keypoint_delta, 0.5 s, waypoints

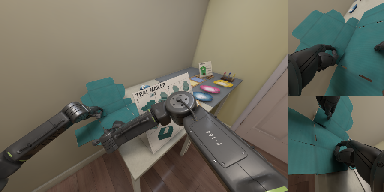R -151 489 361, -3 95 31, -6 -31 95, 0, tips 28 66 80, 24 92 102, 5 34 53, -8 32 49, -19 31 46. L -279 437 416, -1 99 14, 8 14 -99, 0, tips 27 -65 79, 25 -93 101, 5 -34 54, -8 -32 49, -18 -32 46. Base. Camera 1280, 0 55 83, 100 0 0

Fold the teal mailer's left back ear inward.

R499506502503503493503504494t500500500i497480505m500500500r500500500l500500500 L483493471502500499509500499t500500501i499501501m500500500r500500500l500500500 B500500500
